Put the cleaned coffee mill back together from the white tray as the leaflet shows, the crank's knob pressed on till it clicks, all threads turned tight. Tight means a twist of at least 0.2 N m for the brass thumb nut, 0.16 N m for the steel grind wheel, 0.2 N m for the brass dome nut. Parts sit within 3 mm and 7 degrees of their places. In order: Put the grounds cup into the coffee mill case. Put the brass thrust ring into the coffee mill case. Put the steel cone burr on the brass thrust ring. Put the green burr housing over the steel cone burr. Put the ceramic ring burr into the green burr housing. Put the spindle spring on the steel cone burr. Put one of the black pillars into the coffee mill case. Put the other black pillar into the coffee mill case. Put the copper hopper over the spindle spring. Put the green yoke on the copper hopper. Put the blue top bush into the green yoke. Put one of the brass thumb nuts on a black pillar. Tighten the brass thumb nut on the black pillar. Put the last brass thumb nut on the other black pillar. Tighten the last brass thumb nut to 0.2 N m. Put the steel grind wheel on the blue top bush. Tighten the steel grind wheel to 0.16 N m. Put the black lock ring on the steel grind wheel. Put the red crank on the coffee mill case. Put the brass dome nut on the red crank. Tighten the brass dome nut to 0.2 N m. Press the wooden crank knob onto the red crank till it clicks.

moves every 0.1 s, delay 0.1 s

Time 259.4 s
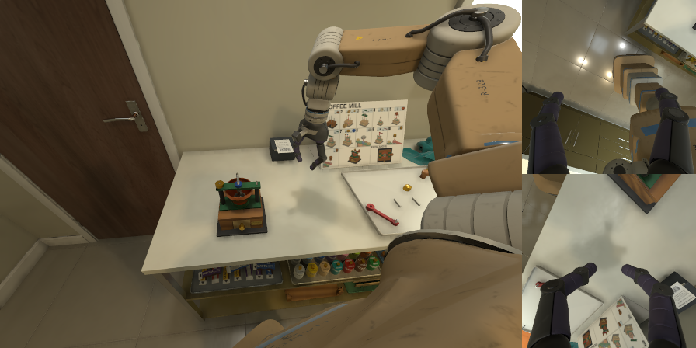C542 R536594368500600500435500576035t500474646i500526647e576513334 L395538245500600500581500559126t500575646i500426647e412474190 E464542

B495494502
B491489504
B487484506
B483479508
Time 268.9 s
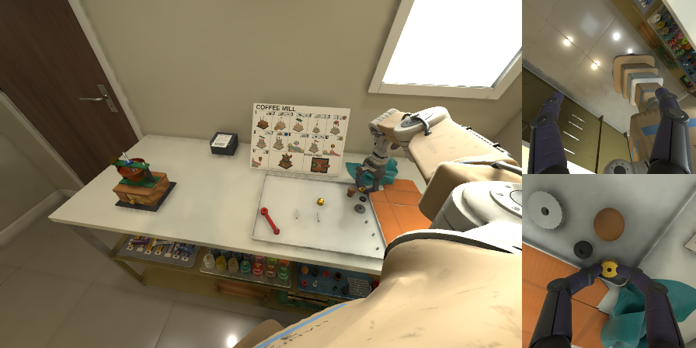C542 R606641384500600500470500595018t500483646i500518646e587550335 L395538245500600500581500559126t500575646i500426647e412474190 E464542

R497470497
R492467496500493500500
R485474494500481500500
R477483493500470499500t500490504i500511506
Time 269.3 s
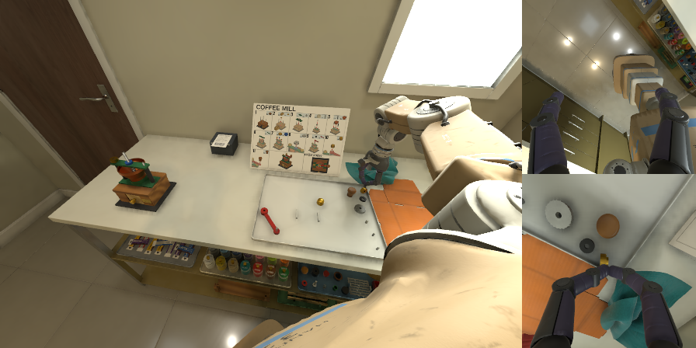C542 R605632384499600500467499594000t500494642i500505641e590544334 L395538245500600500581500559126t500575646i500426647e412474190 E464542

R474488493500466499500
R482492495499477500500
R493496497499491500500
hold
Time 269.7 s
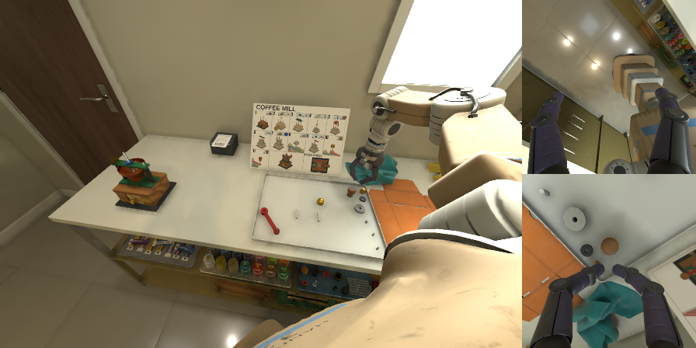C542 R596627383500600500432500574012t500485646i500514646e594539332 L395538245500600500581500559126t500575646i500426647e412474190 E464542

hold
R505500498500508500500t500495500i500506500
R510501497500516500500
R514503497501522500500
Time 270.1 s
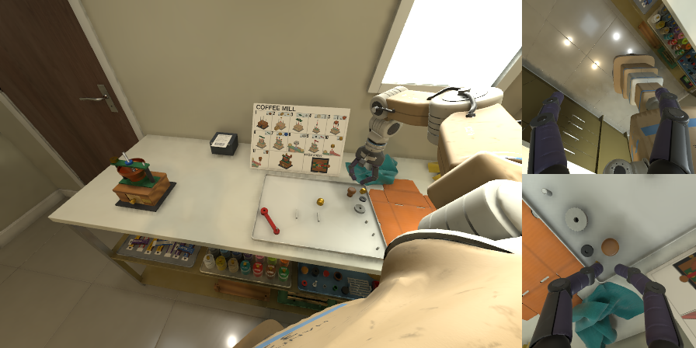C542 R596627382500600499434501575017t500483646i500516647e594539332 L395538245500600500581500559126t500575646i500426647e412474190 E464542

R516504497501526500500t500498500
R517504496500528500500
R516504496500526500500
R511506497501519500500
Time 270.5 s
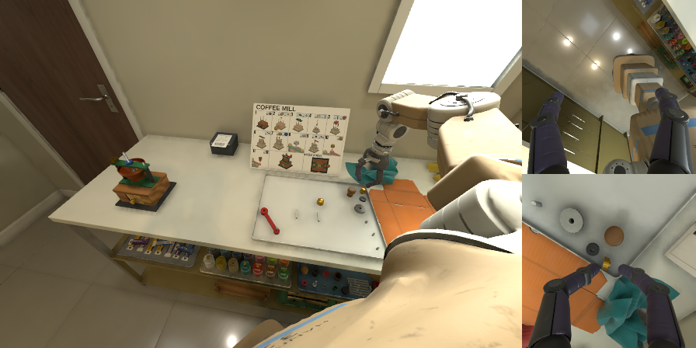C542 R603629382500600500464500593026t500479646i500521647e594541332 L395538245500600500581500559126t500575646i500426647e412474190 E464542

R507507498501511500500
R503504498
R501500498500501500500
hold
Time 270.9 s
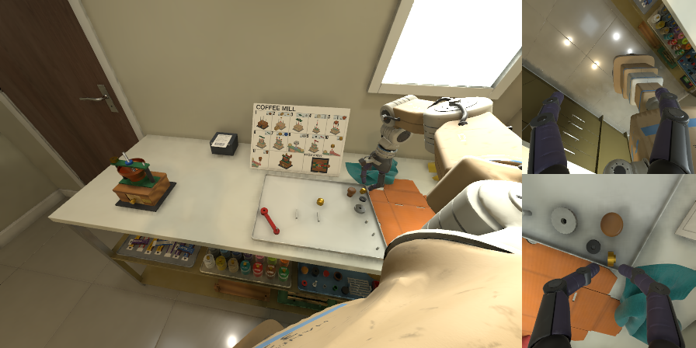C542 R606632381500600500482500598026t500478646i500521647e594544332 L395538245500600500581500559126t500575646i500426647e412474190 E464542

hold
R499505500500503500500t500501500i500499500
R498512503500506499500t500505499i500492498
R498513502500505499500t500501500i500499500
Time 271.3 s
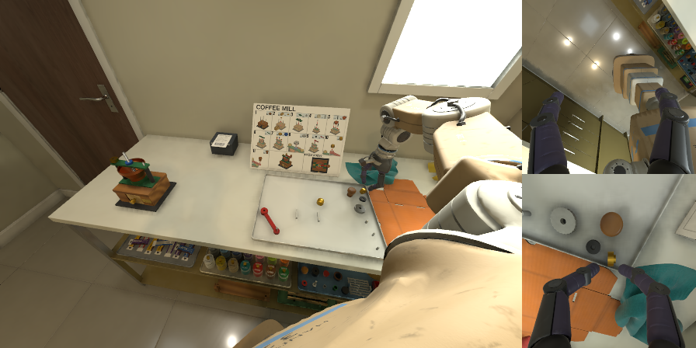C542 R606633382500600500484500599026t500478646i500521647e593544332 L395538245500600500581500559126t500575646i500426647e412474190 E464542

R499509500t500507498i500490497
R500507498t500499501i500502501
R500507498
R499507498t500497501
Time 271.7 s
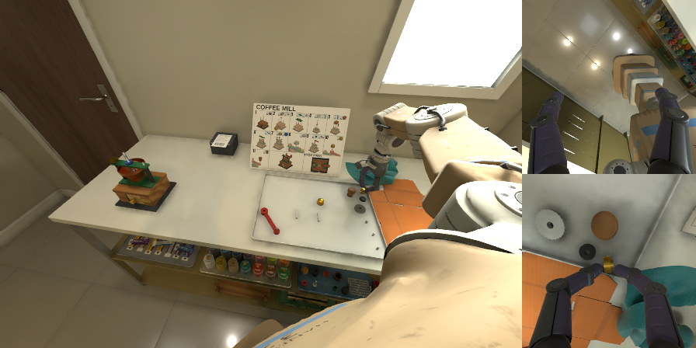C542 R606639383501600500489500599014t500484645i500514645e590548334 L395538245500600500581500559126t500575646i500426647e412474190 E464542

R499506499
R500503498
R500500498
hold
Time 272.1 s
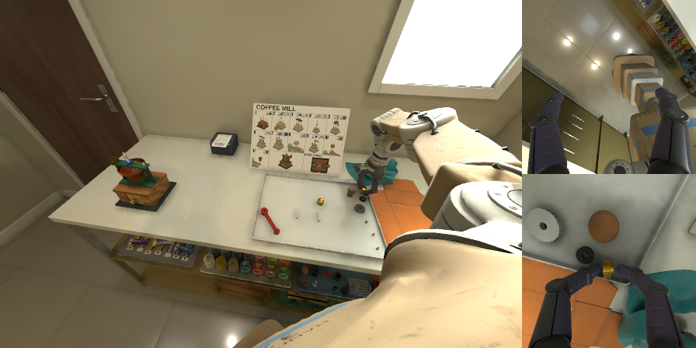C542 R606642383501600500489501599021t500481646i500518647e588550334 L395538245500600500581500559126t500575646i500426647e412474190 E464542

hold
Rt500505500i500495500
hold
Rt500505500i500495500
Rt500505500i500495500
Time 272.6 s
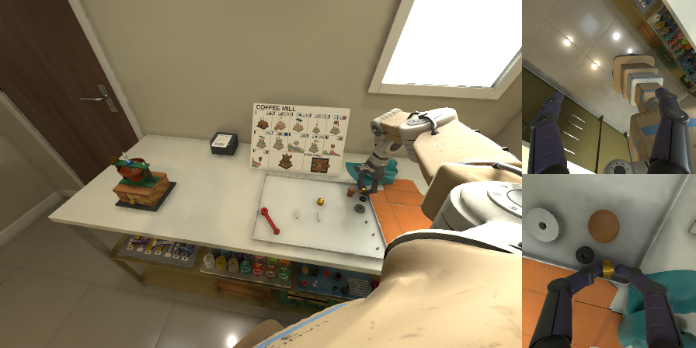C542 R606642383501600500488500599015t500484646i500516647e588551334 L395538245500600500581500559126t500575646i500426647e412474190 E464542

Rt500502499i500496499
Rt500507497i500488495
Rt500512494i500481490
Rt500514493i500479489
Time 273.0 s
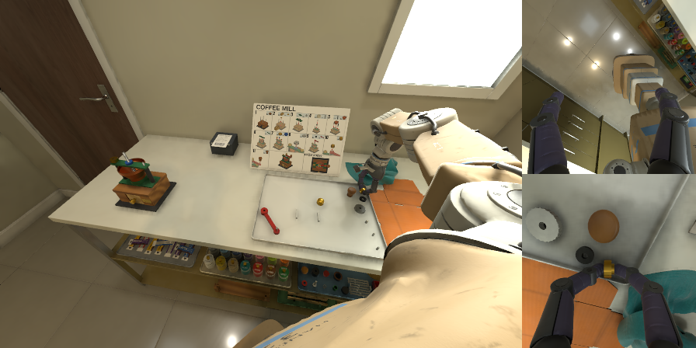C542 R606642383501600500488500599009t500487646i500513647e588550334 L395538245500600500581500559126t500575646i500426647e412474190 E464542

Rt500514494
R499493498i500481491
R499487498
R499477497
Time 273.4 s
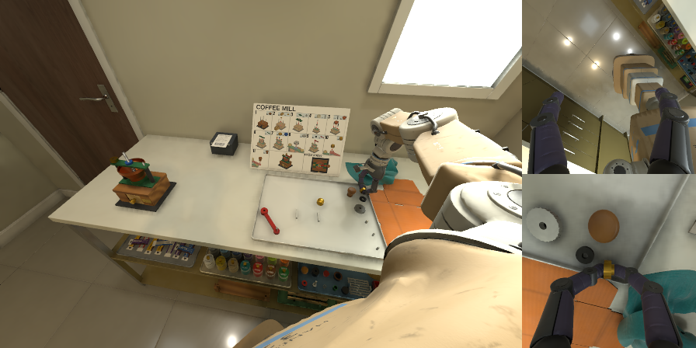C542 R606641383501600500488500599007t500488645i500511645e588550334 L395538245500600500581500559126t500575646i500426647e412474190 E464542

R498470494500499500500
R493474488500489500500
R488483482500479500500
R485491476500471500500
